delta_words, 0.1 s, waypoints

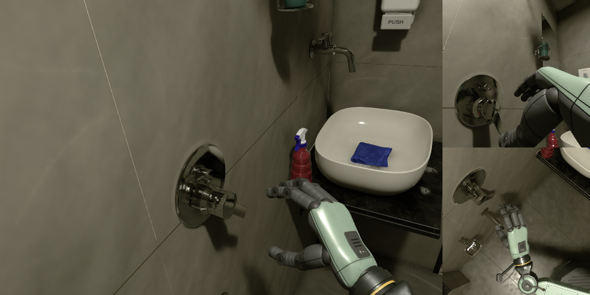R 54 415 420, -65 39 65, 12 -79 60, 84, tips 19 5 148, 27 108 150, 5 107 150, -16 108 145. Camera 1440, -6 51 86, 99 11 0

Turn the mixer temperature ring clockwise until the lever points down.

R left 5 down 7 near 2 ccw 2 tipleft 1 close 1t500500501i500500500m500500500r500500500
